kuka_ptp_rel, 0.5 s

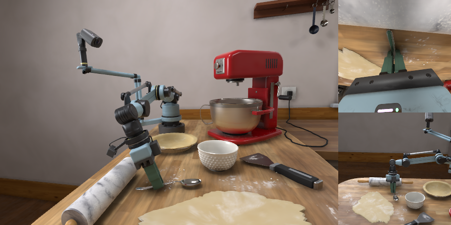R joints 43 80 98 20 92 -104, 478 -347 17, 21 27 -94, -87 49 -5, 9. Camera 921 -559 299, -85 50 -16, 52 85 -5

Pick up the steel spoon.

PTP_REL {A1 -2.18, A2 -19.21, A3 2.39, A4 -5.46, A5 -9.88, A6 -5.36}
GRIP(0.0)
